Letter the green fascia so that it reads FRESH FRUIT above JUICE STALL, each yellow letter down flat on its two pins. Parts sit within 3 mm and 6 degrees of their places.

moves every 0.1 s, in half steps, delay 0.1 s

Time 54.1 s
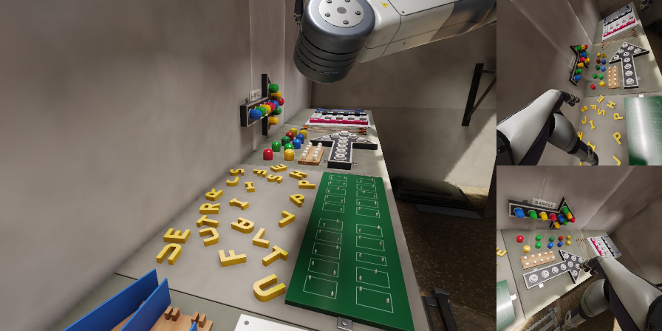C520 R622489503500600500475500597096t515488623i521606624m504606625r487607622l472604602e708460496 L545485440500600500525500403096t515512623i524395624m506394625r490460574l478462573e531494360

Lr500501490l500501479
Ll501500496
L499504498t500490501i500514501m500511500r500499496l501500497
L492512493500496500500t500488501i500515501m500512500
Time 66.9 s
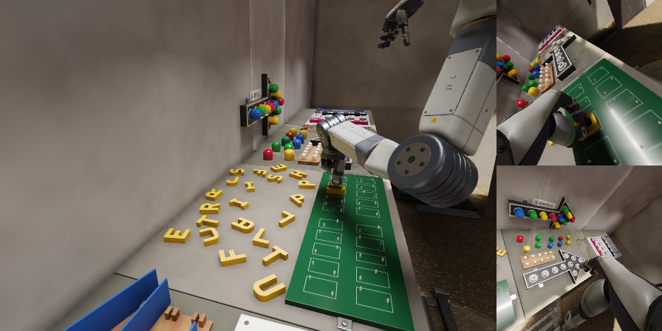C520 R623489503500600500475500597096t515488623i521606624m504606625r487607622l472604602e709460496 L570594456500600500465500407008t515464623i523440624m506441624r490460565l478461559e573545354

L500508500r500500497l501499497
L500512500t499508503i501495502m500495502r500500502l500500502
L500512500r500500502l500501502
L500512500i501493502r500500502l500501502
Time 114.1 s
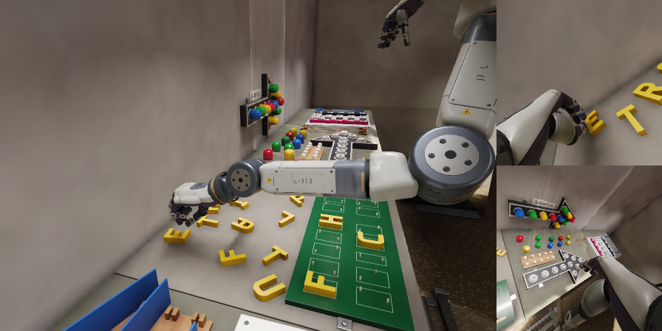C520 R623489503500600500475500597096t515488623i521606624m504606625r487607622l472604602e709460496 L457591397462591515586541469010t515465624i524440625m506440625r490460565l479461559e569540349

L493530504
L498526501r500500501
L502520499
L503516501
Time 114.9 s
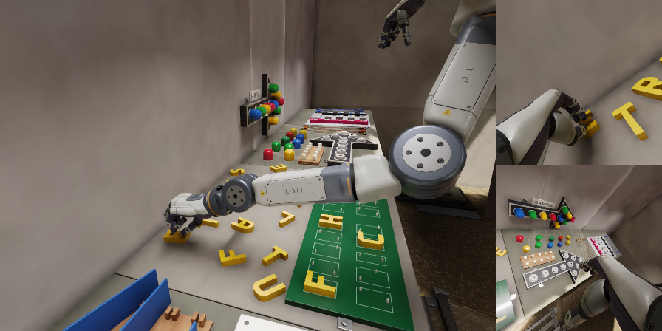C520 R623489503500600500475500597096t515488623i521606624m504606625r487607622l472604602e709460496 L457597397460591515585542469007t515462623i524440625m506440625r490460566l479461560e569541351

L543506482t500508502
L546504483
L542500485t500502500
L539500487t500498500
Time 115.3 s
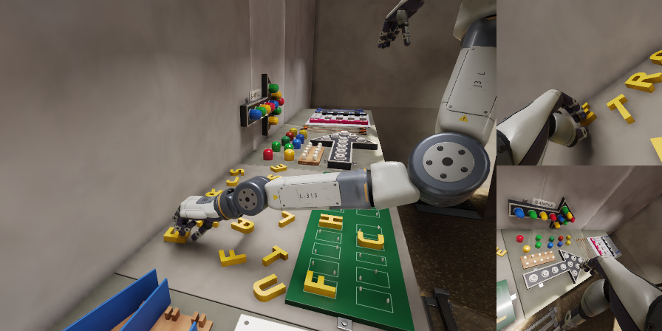C520 R623489503500600500475500597096t515488623i521606624m504606625r487607622l472604602e709460496 L465597394460591514585542469014t515469625i524440625m506440625r490460566l479461560e578543347

L529500490
L521498493t500498500
L510488497
L505478497
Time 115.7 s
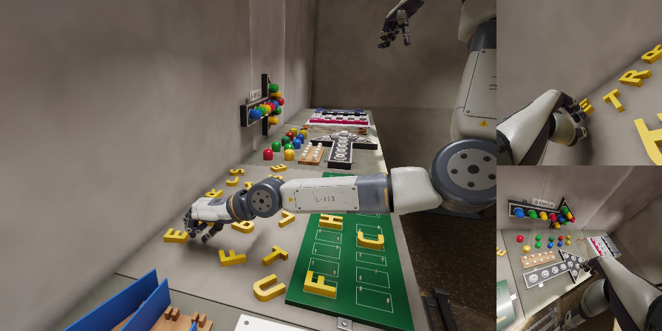C520 R623489503500600500475500597096t515488623i521606624m504606625r487607622l472604602e709460496 L470597392461591514585542469012t515467625i524440625m506440625r490460566l479461560e582544345

L500464500
L500458500
L500468500
L500484500
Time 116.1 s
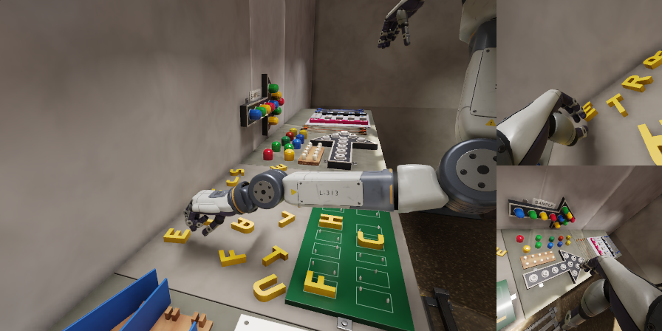C520 R623489503500600500475500597096t515488623i521606624m504606625r487607622l472604602e709460496 L470590392461591514585542469012t515467625i524440625m506440625r490460566l479461560e583543343

hold
hold
hold
L499500505501500497500t500512500i500488500m500488500
L500500512499500494500t500524500i500477500m500476500
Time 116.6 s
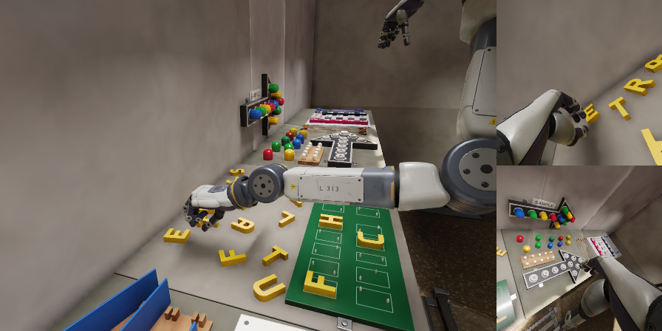C520 R623489503500600500475500597096t515488623i521606624m504606625r487607622l472604602e709460496 L470589392461591514585542469012t515467625i524440625m506439625r490460566l479461560e583543343

L498498524495502487500t500525500i500475500m500475500
L498500536492502482500
L497498550491502475500
L499502558489502469500
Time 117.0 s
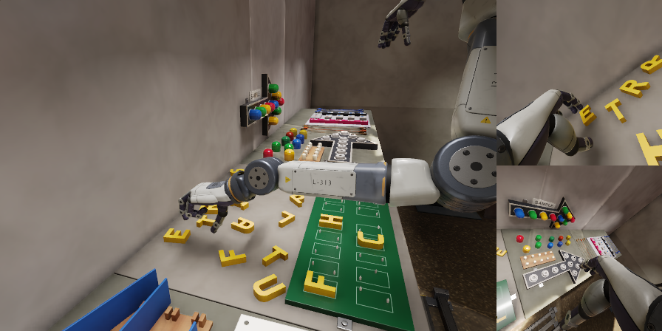C520 R623489503500600500475500597096t515488623i521606624m504606625r487607622l472604602e709460496 L470589397469594512588533467063t515492625i524414626m506413625r490460566l479461560e577542346

L497500564488504467500
L496504562488504467500
L497508555489502472500
L498510545491502475500
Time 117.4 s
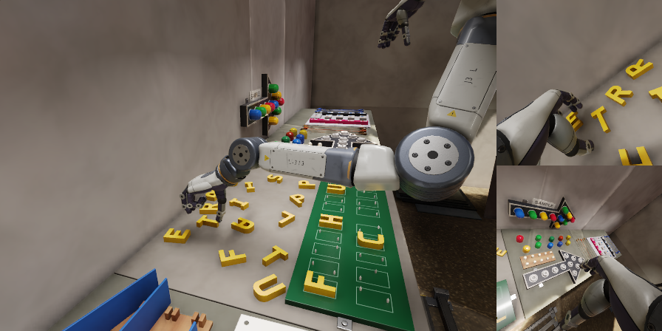C520 R623489503500600500475500597096t515488623i521606624m504606625r487607622l472604602e709460496 L470591410492600504592509463066t515494625i524413625m506413625r490460566l479461560e565539353

L500514532493502483500
L499514519497502490500
L500512509
hold
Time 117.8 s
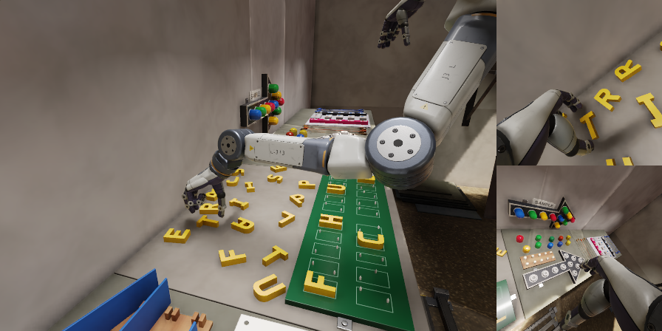C520 R623489503500600500475500597096t515488623i521606624m504606625r487607622l472604602e709460496 L471593414500600500592500462066t515494625i524413625m506413625r490460566l479461560e561538358

L500502500500500500500
hold
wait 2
L501512502
L501526502
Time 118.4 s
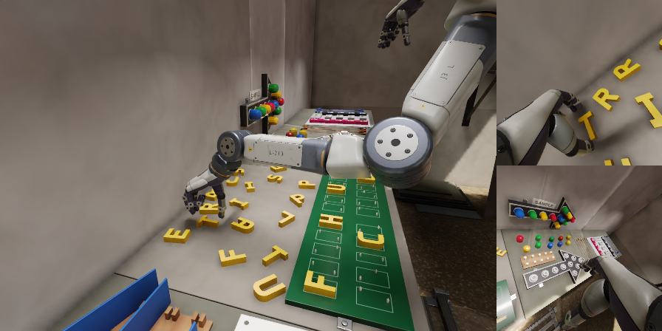C520 R623489503500600500475500597096t515488623i521606624m504606625r487607622l472604602e709460496 L471593414500600500592500462066t515494625i524413625m506413625r490460566l479461560e561538358

L503536501
L500532500t500495500i500506500m500506500
L500524500500498500500t500489500i500512500m500512500
L500514500t500489500
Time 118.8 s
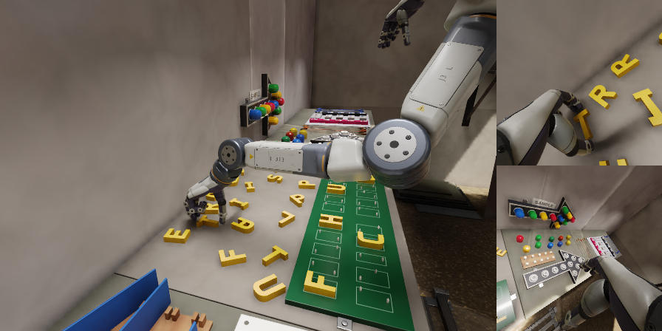C520 R623489503500600500475500597096t515488623i521606624m504606625r487607622l472604602e709460496 L471599415500600500592500462060t515491625i524416625m506416625r490460566l479461560e562540360

Lt500497500i500501500m500501500
L502504499t501488498i499503499m500503499r500500498l500500498
Lt502478497i499509499m500508498r500500497
L500504500t502475495i499512498m500512497l501500497
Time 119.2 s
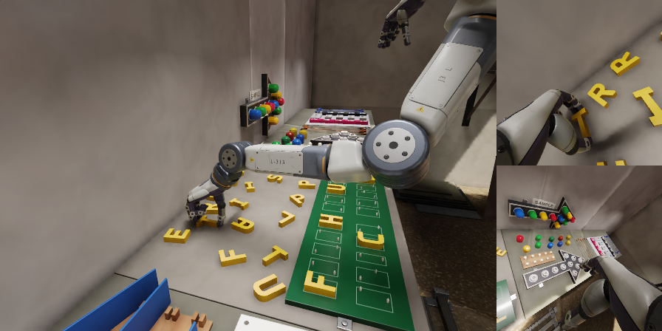C520 R623489503500600500475500597096t515488623i521606624m504606625r487607622l472604602e709460496 L471600415500600500593500463051t515486624i524420625m506420625r490460564l479461558e562540360

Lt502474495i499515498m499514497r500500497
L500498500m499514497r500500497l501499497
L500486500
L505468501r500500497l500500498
